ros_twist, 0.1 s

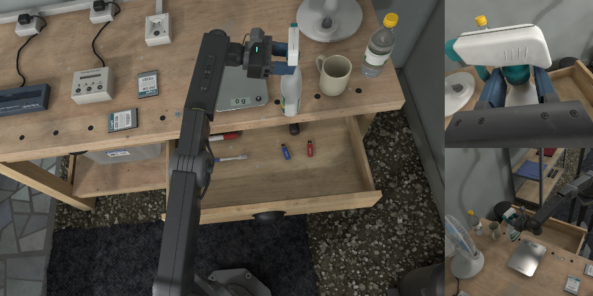R 636 181 361, 57 -80 -17, -81 -58 0, 43. Camera 182 -128 1068, 22 37 -90, 65 -75 -15

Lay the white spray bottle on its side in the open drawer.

twist: {linear: {x: 0.007, y: -0.006, z: 0.002}, angular: {x: 0.00, y: 0.00, z: 0.00}}
gripper: {position: 0.043}
